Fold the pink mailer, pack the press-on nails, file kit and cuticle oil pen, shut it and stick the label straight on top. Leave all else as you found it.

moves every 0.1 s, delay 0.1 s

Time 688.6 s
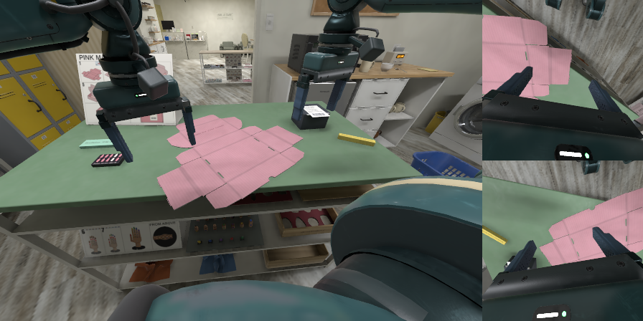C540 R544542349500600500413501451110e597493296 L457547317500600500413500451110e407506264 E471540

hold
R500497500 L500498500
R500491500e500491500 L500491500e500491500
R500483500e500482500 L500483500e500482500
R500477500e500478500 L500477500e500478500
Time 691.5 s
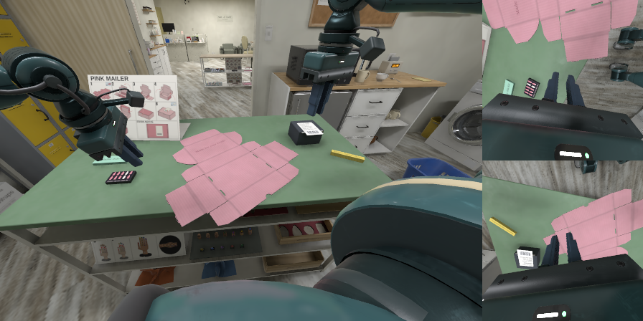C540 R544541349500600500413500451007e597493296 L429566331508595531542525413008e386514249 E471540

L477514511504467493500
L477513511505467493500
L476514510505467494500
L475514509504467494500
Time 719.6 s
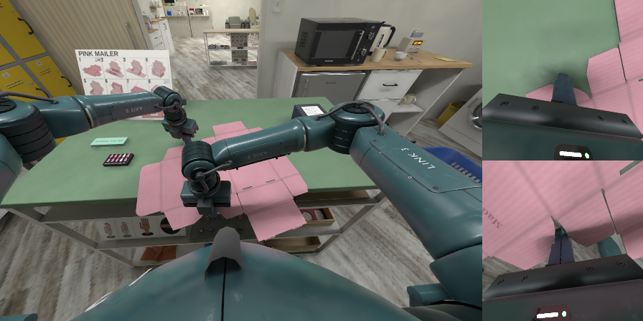C546 R479608303500600500600500502000e552543318 L442605378501597523596505474000e407535301 E496545

R516500494500492500500 L492505479490499501500
R520500493500490500500 L493506476489499501500
R523500492500489500500 L494506473488499501500
R524500493499488500500 L495506470488500501500
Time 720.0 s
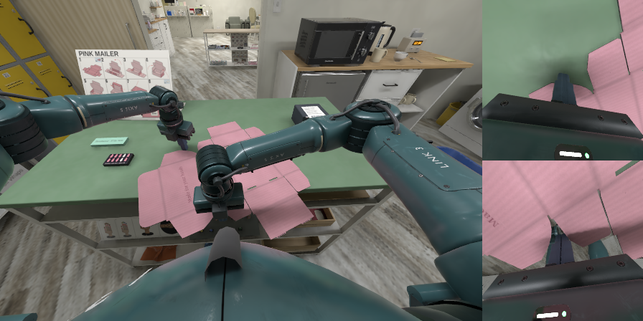C546 R489608300499600500598501519000e560543317 L440605368500600507597501475000e405534300 E496545

R524500495499488499500 L496506470490500500500
R524500496500489499500 L498505470493500500500
R525500496500489500500 L499505470
R525500497500488500500 L501505469
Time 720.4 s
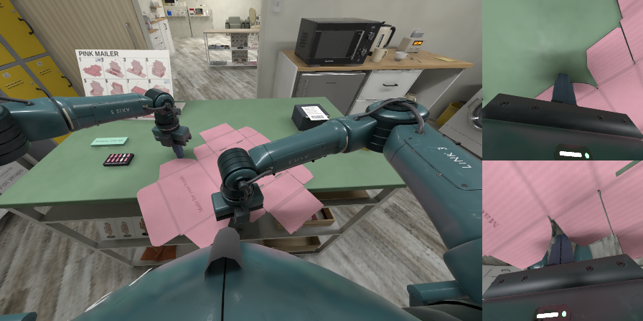C546 R500608298499600500593501536000e571542316 L440605356500600501597500474000e399533296 E496545

R525500499500488500500 L502505469498501500500
R525500500500488499500 L504505470
R525500501500489499500 L505505471499501500500
R525500502500489500500 L507504470499502500500
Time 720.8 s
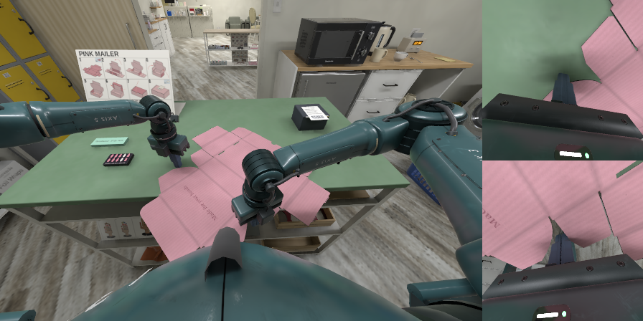C546 R510608298500600500586500550000e582541313 L441606346500600501596500473000e393532291 E496545

R525500503500489500500 L508505470498502500500e493496494
R522501503500490500500 L509504474498502500500
R520501504500490500500 L509504476498503500500
R521500505500490499500 L510504476499503499500
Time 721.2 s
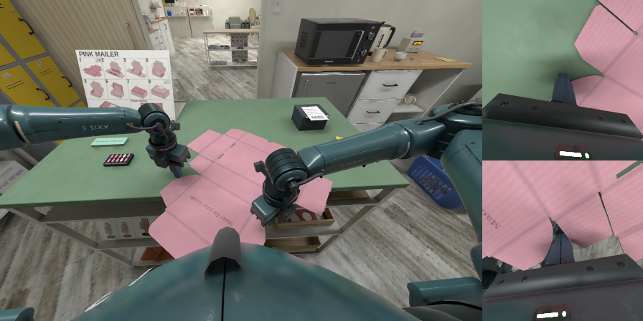C546 R521609300499600500576500565000e594540308 L445606334500600501595501469000e390530289 E496545

R523499506500489499500e520493487 L512504475499503499500
R524500507500489500500 L515504472498505500500
R524500508500489500500 L516504472498505500500
R523500510500488500500 L516504474499505499500
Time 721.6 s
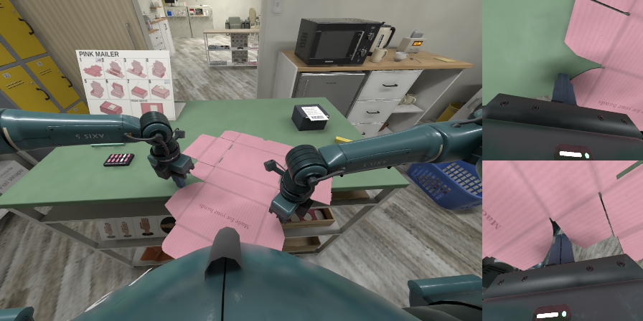C546 R530609303500600500565500576000e604538301 L450606325499600501593501463000e389529288 E496545

R522500510500488500500 L516504473498506499500
R520500510500490500500 L516504475498506500500
R519500510500491499500 L516505479499506500500
R519500512500490499500 L517507480499507499500
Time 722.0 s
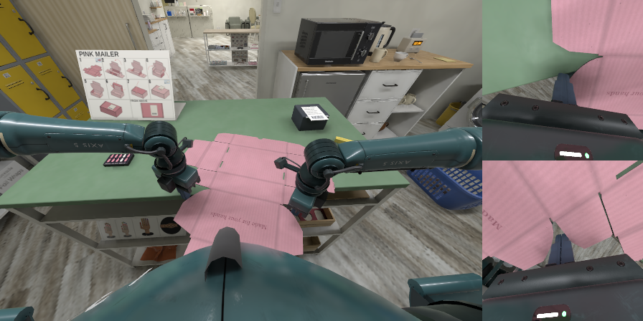C546 R539609307500600500552500586000e611537294 L457606317499600501590501456000e390529289 E496545

R520500513500489500500 L522509476498508499500
R519499512500490500500 L521506481499507499500e513500510
R516499512500491500500 L518501485499507499500
R516499514500490500500 L517500485500508500500
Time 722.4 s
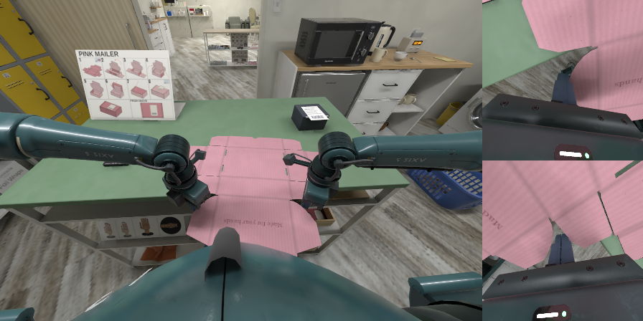C546 R547608313500600500538500593000e616537288 L465608308500600499584500446000e396529293 E496545

R517499515500489500500 L519500484500509500500
R515500513500491500500 L517500487500508500500
R510500510500494500500e503496496 L512500491500505500500
R505500505 L506500495499503499500
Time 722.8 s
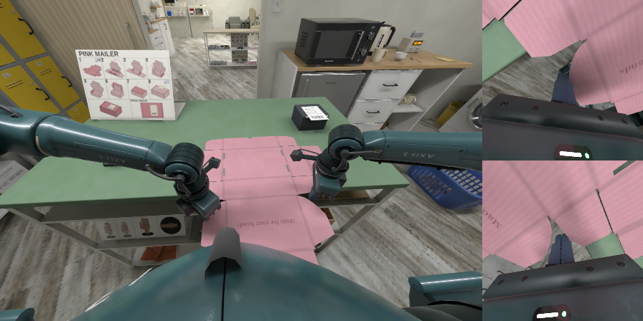C546 R554608318499600499525501597000e618536285 L473608302499600500577500437000e402530297 E496545

R501500501500499499500
L500500500500500500500
hold
hold
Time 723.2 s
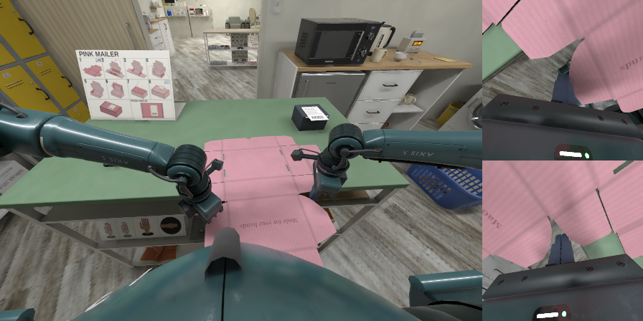C546 R554608319500600499524501597000e618536285 L473609301500600499577500436000e402530298 E496545

R495488504501499502540 L487483504501506497540
R488477509501498504500 L473467509503514494540
R481475512500497506500 L466464511505522491540
R477480516500497508500 L465468512506529489540
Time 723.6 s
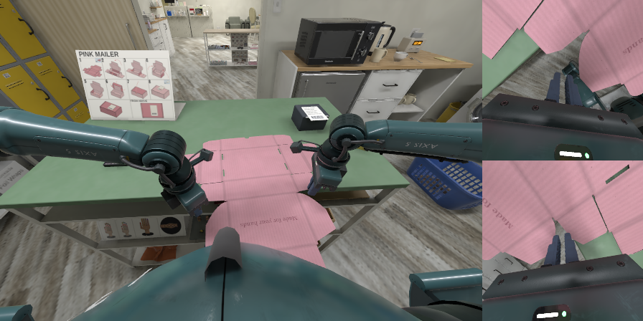C546 R548600323493600500521501598023e617534287 L462596305511599504558497419025e388526286 E496545

R473485520501496510500 L464469514506531487535
R469487522501495512500 L465470512507532487500
R467488522501495512500 L470475509508530486500
R467489523501495512500e485499516 L478482505510527483500
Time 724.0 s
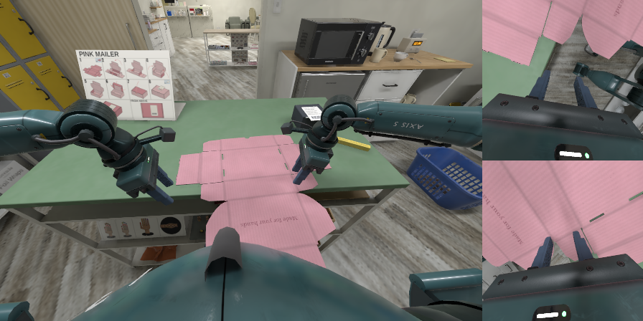C546 R534594332476597500513503599040e612533293 L447584309534594505515500401055e371529263 E496545

R468491525501494512500 L494496495513520478500
R470493525501494512500 L509509486515513473500
R470495526501494513500 L516513481516510471500
R471497527502494513500 L516512481516509471500
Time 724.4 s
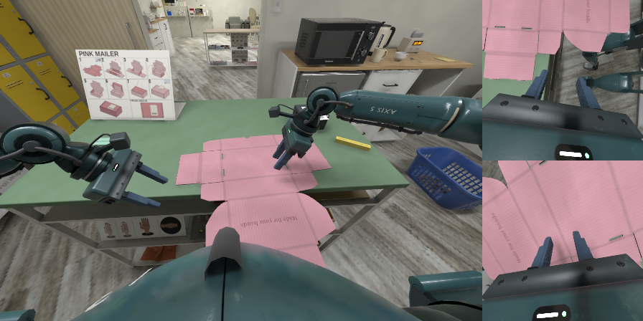C546 R521591344458591498503504600040e604535300 L451586303570570515499521402055e364538241 E496545

R475499524502494512500 L513511483514508474500
R479500521501495510500 L510509486512507477500
R481501520501496509500 L509508487512506479500
R480501519501496509500 L509508486512506480500
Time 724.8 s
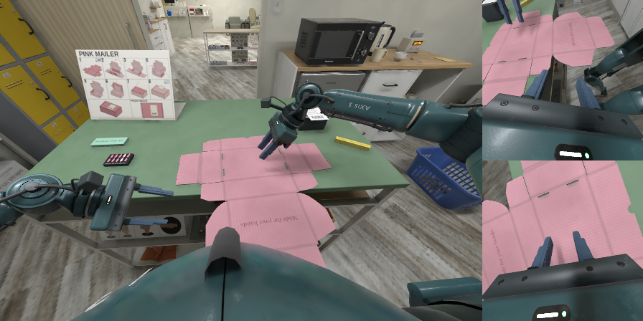C546 R511591353445584495495503600040e597540305 L455591297590540517500540408055e363540232 E496545

R480501518501496509500 L508507485512507480500
R482502517501496508500 L507506487511506481500
R488502511501498505500 L506504492508504487500
R492502505500499503500 L504504495505502493500
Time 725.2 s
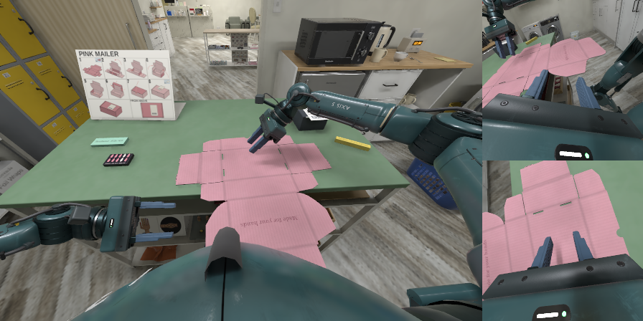C546 R504592359438578493490501599040e591545309 L458594292598516514504551414055e364544235 E496545

R493501503500499502500 L504503496504502495500
R494503503500500502500 L504503497504502495500
R494503504500500502500 L504504497504502495500
R494502504500499502500 L504504496504502496500
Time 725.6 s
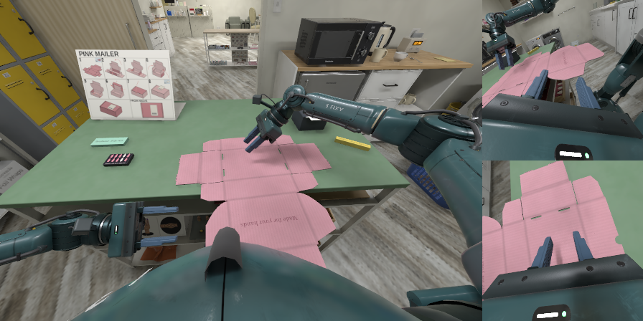C546 R502592360435576492489501599040e588547310 L459595291599509513506556417055e364547239 E496545

R493502503501499502500 L504504497503502496500e502512502
R493503503501499502500 L504504497503502495500e503519497
R492504503500499502500 L505506497504501495500e504523494
R487507502499500503500 L511513499507500498500e506529494
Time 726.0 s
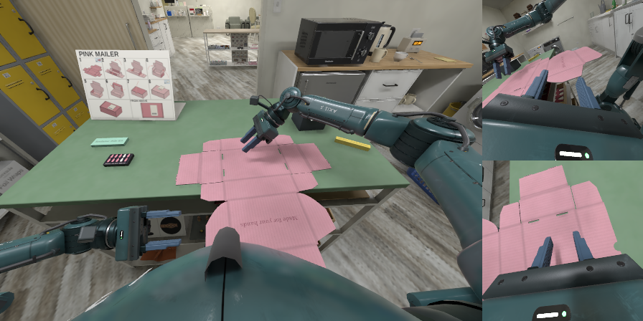C546 R498594362433574491487500599040e585548311 L461597290599501510508560420055e365554238 E496545

R483510502500500503500 L518521501509500500500e510537495
R481512501500500503500 L520523503509499501500e513539495
R487509501 L514516502506499501500e510527495
R495504500500500501500 L505507501
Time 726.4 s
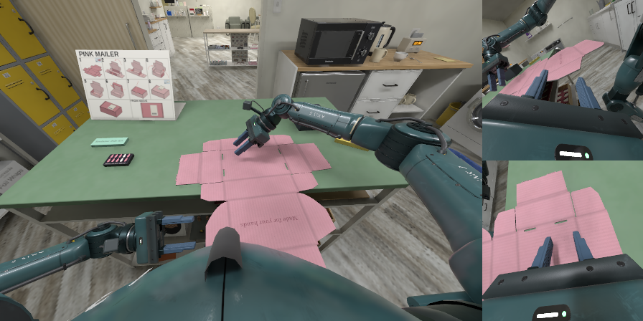C546 R491598362430571491487500599040e580552312 L469606290599500511508569428055e370569236 E496545

hold
R500500500
hold
hold
R508507504501499490500 L510500501
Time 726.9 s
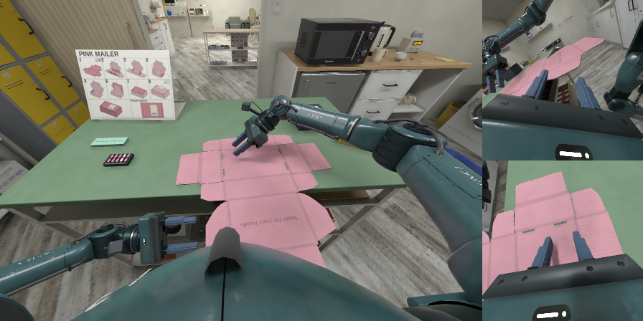C546 R492599362432572491487500599040e580552312 L469606291599501511507569428055e370569236 E496545

R514514508503498481500 L520500503e508516501
R510513507502498486500 L523499504500499500500e511521500
R504510502 L522499503e511520500
R502509500500500499500 L522500503500499500500e511519501
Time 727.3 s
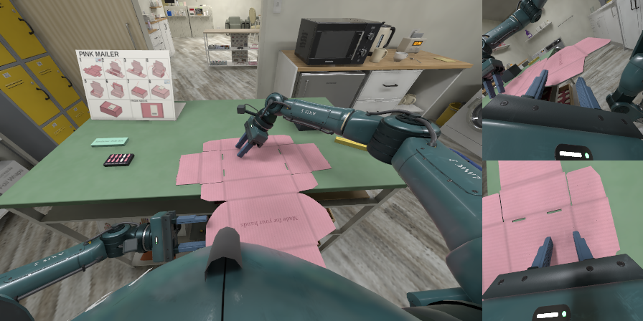C546 R495604364444583491485500599040e576549314 L479606292599501512508569428055e374577237 E496545

R500508500 L521498504e511517501
R500508500 L512486505501499500500e505508500
R500508500500500499500 L503473506e497497500
L499468507501500500500e493489504
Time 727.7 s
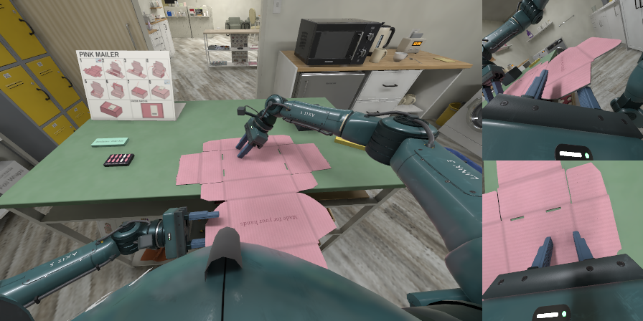C546 R495604365444583492485500599040e575549315 L484600294599501513509570429055e376581237 E496545

L498467508
L498469513501499499500
L498471517501499499500
L497471520501500500500
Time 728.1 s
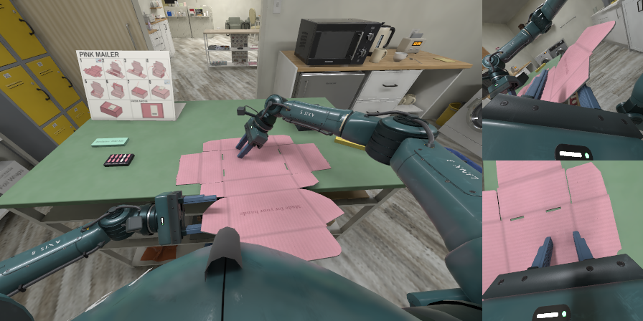C546 R495604365444583492485500599040e575549315 L483585300599500513509571430056e374576241 E496545

L497474519501500500500
L498484512
hold
hold
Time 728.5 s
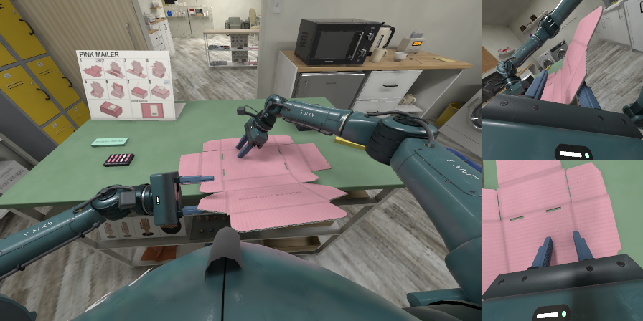C546 R495604365444583492485500599040e575549315 L482579304599500513509572431056e373573245 E496545

hold
R500510500 L500500502500500500460
R500512500 L500500502500500500460
L500501501500499500460
L500501502500499500460
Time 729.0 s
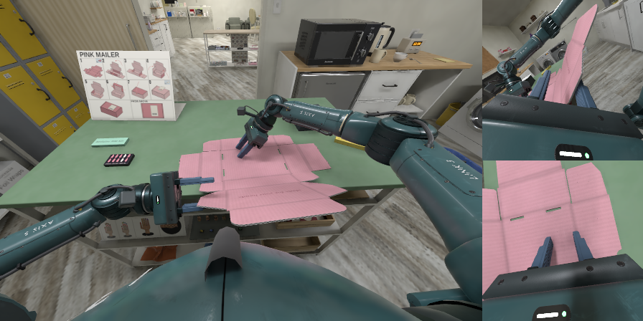C546 R495604365444582492485500599040e575549315 L482579304599500513509572431037e373574245 E496545

L500501502500500500463
hold
hold
L500499505
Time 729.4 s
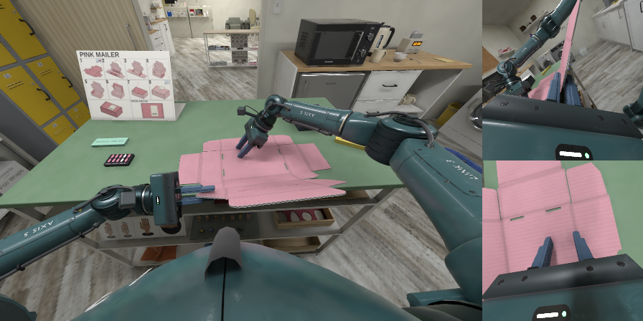C546 R495604365444582492485500599040e575549315 L482579303599500513509572431004e373574245 E496545

L498492516498499499500
L497486527497499499500
R500513499 L496486535496499499500
L496490539494499499500
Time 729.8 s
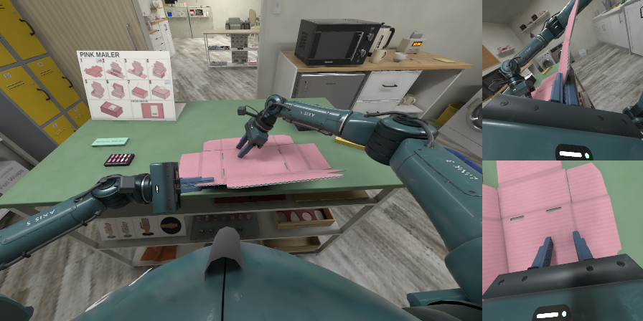C546 R495604366444583492486499599039e575549315 L481573311599499512509567427003e374573251 E496545

L496496541491498499500e508499524
L495501542489498499500e509499524
L495506541485499499500
L496509539482499499500
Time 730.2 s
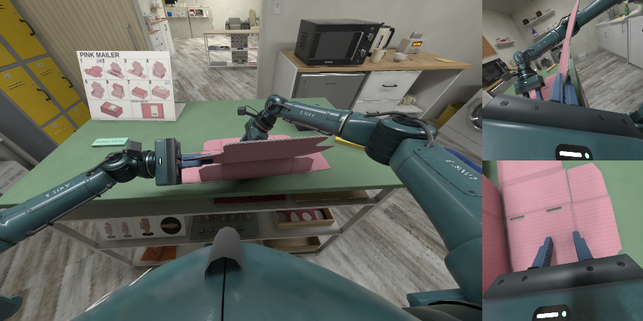C546 R495604366444582492486500599039e575549315 L478570329599498512512550414002e378572261 E496545

L496513537481499499500
L496515533481499499500
L498513520488499500500
L500508506
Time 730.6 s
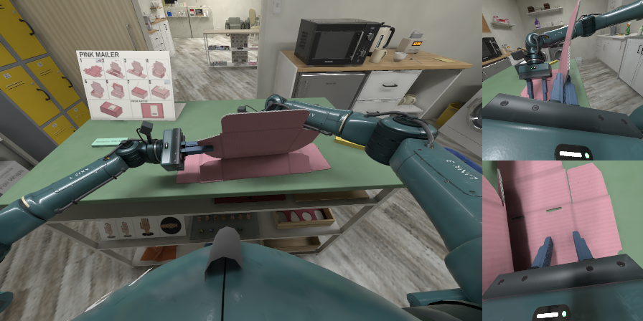C546 R495604366444582492486500599039e575549315 L477573339599498513513532406002e383573269 E496545

L502502489506500502500
L504496474512500503500
L505495466514500504500
L505499464514500504500e486494479
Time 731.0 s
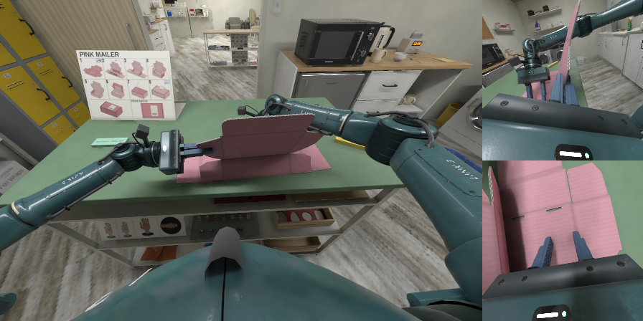C546 R495604366444582492486500599039e575549315 L478570330599497514514546412002e379573263 E496545

L505505465514501504500e488496479
L505509465515501504500e490498478
L505514466515500504500e492501477
L505515469514500503500e494502479
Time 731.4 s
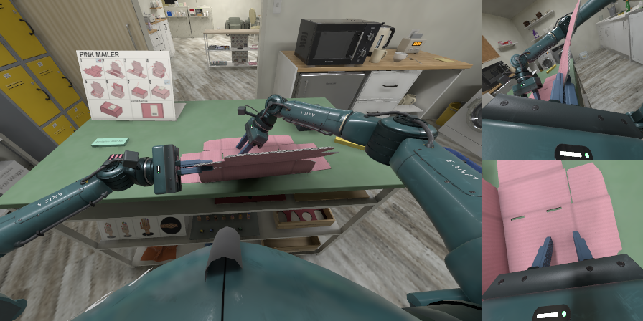C546 R495604366444582492486500599039e575549315 L480572315599498514512566426002e375573252 E496545

L504511481508500503500
L502505494
hold
hold
